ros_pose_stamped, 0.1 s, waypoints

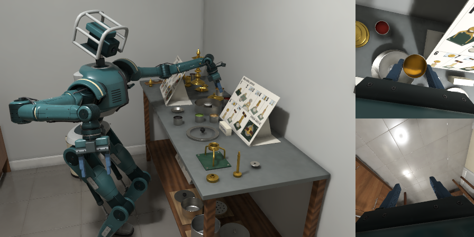R 300 -609 1002, 18 -28 -94, 94 34 7, 76. L 571 516 971, 34 16 -93, 44 -90 1, 56. Base. Camera 825 -1462 1621, -24 89 -40, 97 26 0
right_pose: {position: {x: 0.3003, y: -0.6088, z: 1.0020}, orientation: {x: 0.569, y: 0.805, z: -0.065, w: 0.156}}
right_gripper: {position: 0.0760}
left_pose: {position: {x: 0.5715, y: 0.5161, z: 0.9710}, orientation: {x: -0.956, y: -0.222, z: -0.188, w: 0.039}}
left_gripper: {position: 0.0562}
base: {forward: 0.0000, left: 0.0000, turn_left: 0.000}

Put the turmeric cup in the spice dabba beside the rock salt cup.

right_pose: {position: {x: 0.2999, y: -0.6089, z: 1.0014}, orientation: {x: 0.570, y: 0.804, z: -0.070, w: 0.158}}
left_pose: {position: {x: 0.5472, y: 0.5744, z: 0.9166}, orientation: {x: -0.942, y: -0.274, z: -0.186, w: 0.050}}
left_gripper: {position: 0.0474}
base: {forward: 0.0000, left: -0.0004, turn_left: 0.000}
